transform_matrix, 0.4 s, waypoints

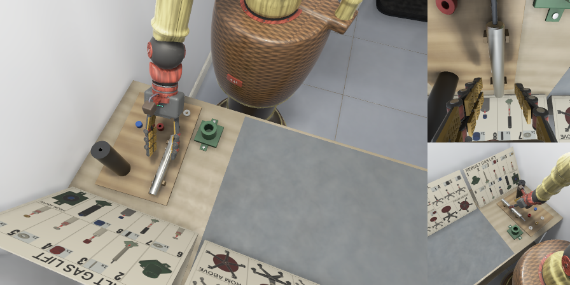R 532 -25 100, 53 20 -82, -35 94 0, 54. Camera 653 258 752, -32 -25 -92, -59 81 -1
matrix: -0.769 -0.351 0.535 0.532 -0.287 0.936 0.202 -0.025 -0.571 0.002 -0.821 0.100; gripper: 0.054

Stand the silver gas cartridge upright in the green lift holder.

matrix: -0.769 -0.351 0.533 0.541 -0.292 0.936 0.196 -0.022 -0.568 -0.004 -0.823 0.038
